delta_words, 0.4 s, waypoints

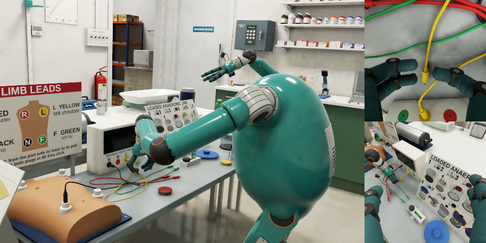R 137 140 1671, -85 50 -14, -16 0 99, 126, tips 0 -75 146, 12 74 147, -12 74 147. L -152 534 1385, -6 97 22, -80 8 -59, 19, tips 0 18 129, 12 -18 130, -12 -18 130. Base. Camera 558, 1 21 98, 100 -6 0

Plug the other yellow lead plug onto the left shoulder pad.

R right 0 L left 8 down 19 away 10 close 1t500500500i500500500m500500500 B500500500
